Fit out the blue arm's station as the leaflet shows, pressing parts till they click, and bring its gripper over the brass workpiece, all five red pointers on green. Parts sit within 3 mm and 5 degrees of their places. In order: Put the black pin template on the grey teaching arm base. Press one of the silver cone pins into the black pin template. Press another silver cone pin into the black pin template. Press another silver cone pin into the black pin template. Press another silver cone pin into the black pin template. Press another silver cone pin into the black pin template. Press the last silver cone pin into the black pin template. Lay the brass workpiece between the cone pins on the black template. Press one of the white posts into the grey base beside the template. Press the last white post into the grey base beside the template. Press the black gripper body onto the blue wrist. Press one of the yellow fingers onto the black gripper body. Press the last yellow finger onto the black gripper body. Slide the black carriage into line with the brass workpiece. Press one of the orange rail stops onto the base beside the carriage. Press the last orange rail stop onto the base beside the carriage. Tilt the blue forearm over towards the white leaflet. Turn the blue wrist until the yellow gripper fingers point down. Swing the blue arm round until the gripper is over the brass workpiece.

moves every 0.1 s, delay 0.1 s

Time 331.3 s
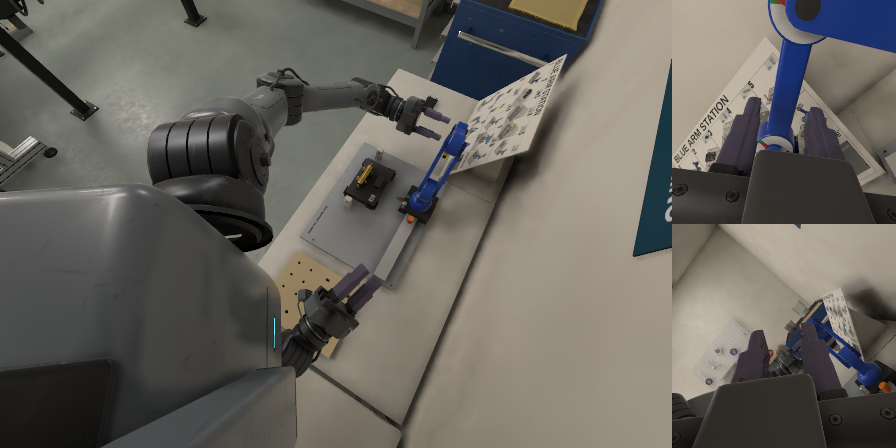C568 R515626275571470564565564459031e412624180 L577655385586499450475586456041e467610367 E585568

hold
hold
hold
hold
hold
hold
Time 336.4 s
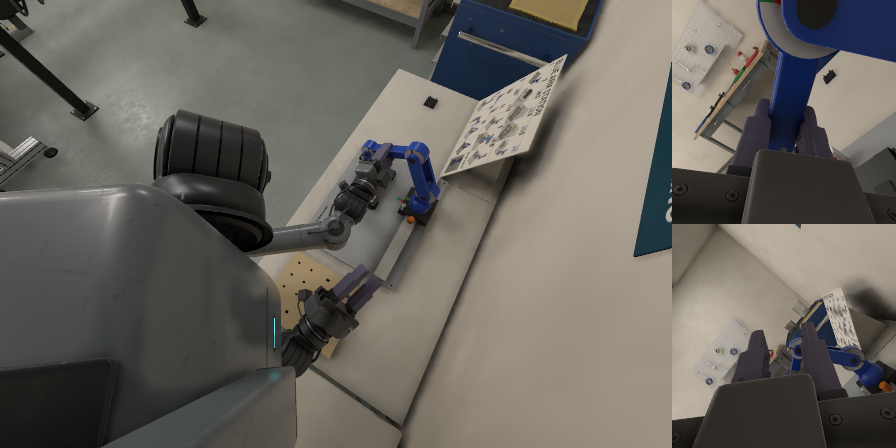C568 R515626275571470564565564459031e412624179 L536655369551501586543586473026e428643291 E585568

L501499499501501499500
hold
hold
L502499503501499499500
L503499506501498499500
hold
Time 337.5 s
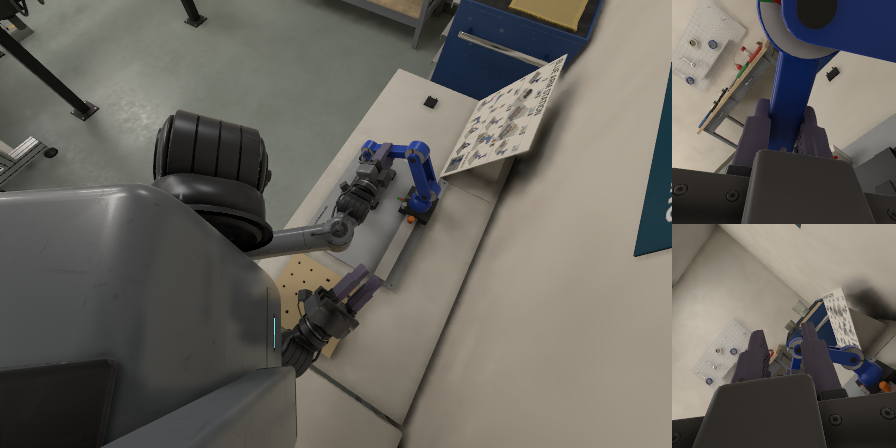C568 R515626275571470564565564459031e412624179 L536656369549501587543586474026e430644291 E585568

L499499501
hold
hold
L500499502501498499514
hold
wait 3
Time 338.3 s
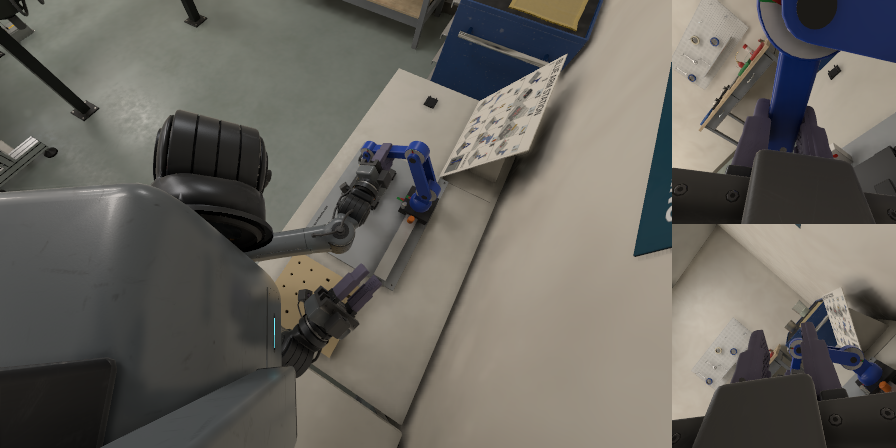C568 R515626275571470564565564459031e412624180 L536656369548501588544586475026e431644290 E585568

hold
L498501496
L494501489
L491500485
L490500484
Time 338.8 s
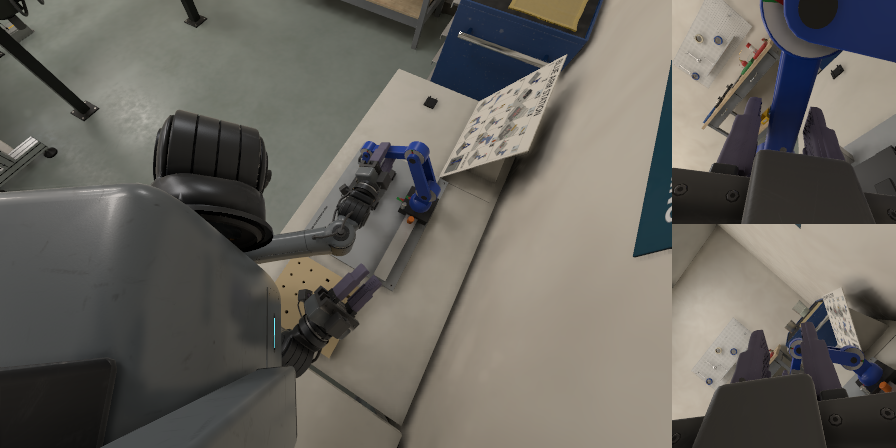C568 R515626275571470564565564459031e412624179 L534655368547500588545586476040e430644288 E585568

L491500482502503499500
L491498478505509498500
L489498475507513497500
L487498474508514496500
L488498474507514496500
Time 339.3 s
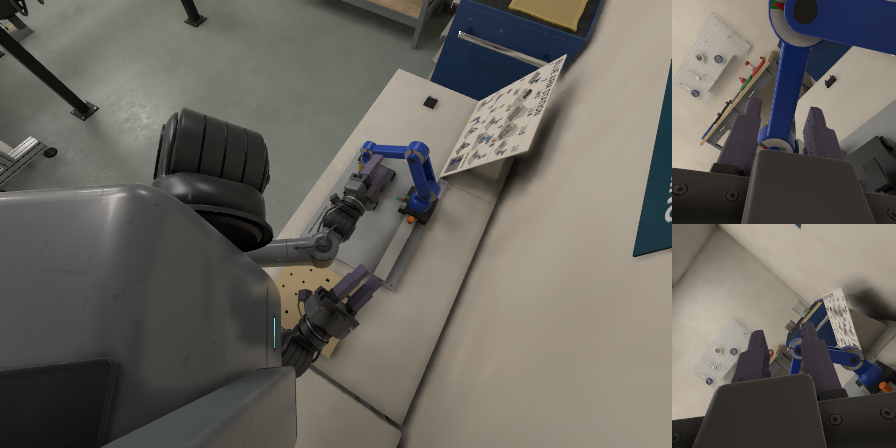C568 R515626275571470564565564459031e412624179 L529655356557493582544586476040e419638286 E585568

L490498476506513496500
L492499483505509497500
hold
hold
hold
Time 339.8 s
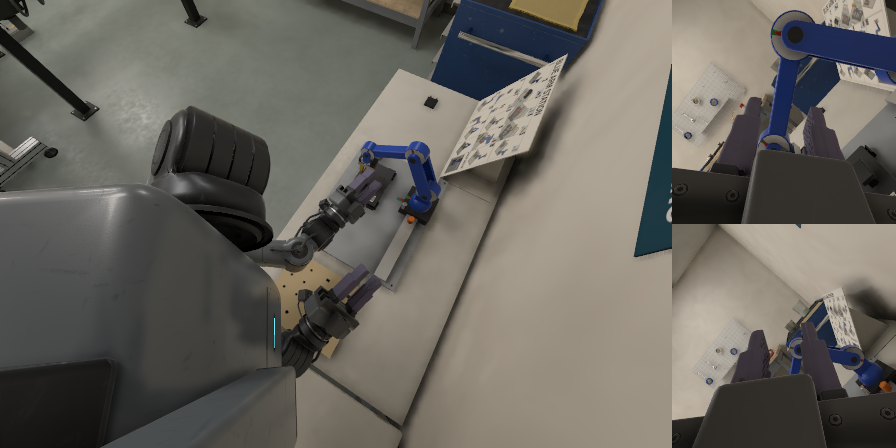C568 R515626275571470564565564459031e412624179 L524654346570483569545586476040e408630290 E585568

hold
hold
hold
hold
L500499501
hold
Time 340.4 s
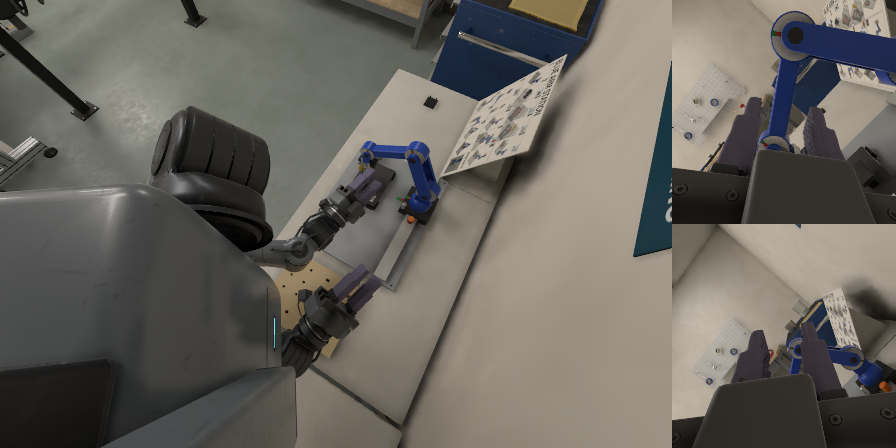C568 R515626275571470564565564459031e412624179 L524654346570482569545586476040e408631291 E585568

L500500500
hold
hold
hold
hold
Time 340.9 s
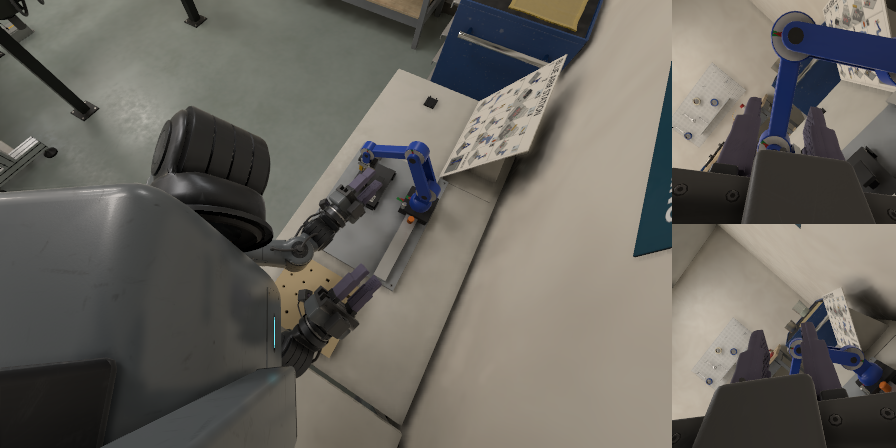C568 R515626275571470564565564459031e412624179 L524654346570482569545586476040e408631291 E585568

hold
hold
hold
hold
hold
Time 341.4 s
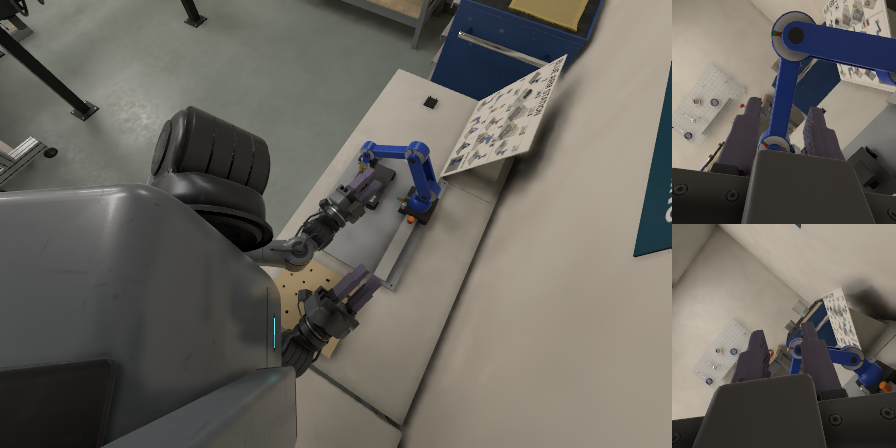C568 R515626275571470564565564459031e412624179 L524654346570482569545586476040e408631291 E585568

done
